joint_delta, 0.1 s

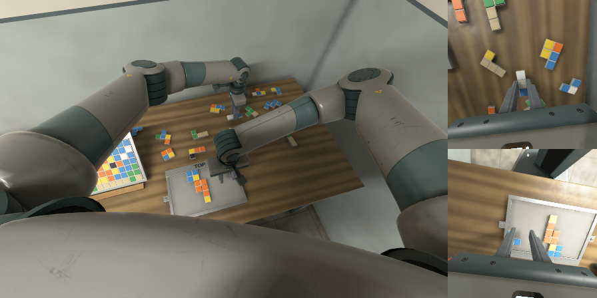R joints 74 7 -116 116 62 -74 -88, 363 33 76, 0 0 -100, -43 90 0, 38. L joints 68 8 -94 56 -105 72 -16, 699 43 43, 0 0 -100, 92 40 0, 23. Torso joints 864. Base. Head 9 62. Camera 122 9 770, 46 7 -88, 15 -99 0

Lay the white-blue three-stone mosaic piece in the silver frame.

R533585490502518540411500 L518575494659488525582477 B500500500
